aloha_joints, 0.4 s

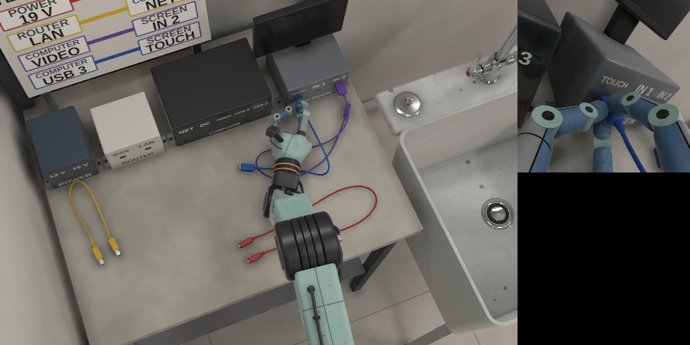R joints 15 50 96 25 -65 82, 660 -293 50, 79 -61 -4, -61 -79 2, 2, tips 0 -4 143, 11 6 146, -10 4 146. Torso joints 182. Base. Camera 83 145 1454, 31 -18 -93, -48 -88 1
[0.266, 0.871, 1.670, 0.436, -1.128, 1.424, 0.01, 0.000, -0.004, 0.143, 0.011, 0.006, 0.146, -0.010, 0.004, 0.146, 0.182, 0.000, 0.000, 0.000]

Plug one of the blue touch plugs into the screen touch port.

[0.262, 0.840, 1.688, 0.449, -1.074, 1.389, 0.09, 0.000, -0.012, 0.145, 0.015, 0.010, 0.146, -0.015, 0.008, 0.146, 0.182, 0.000, 0.000, 0.000]
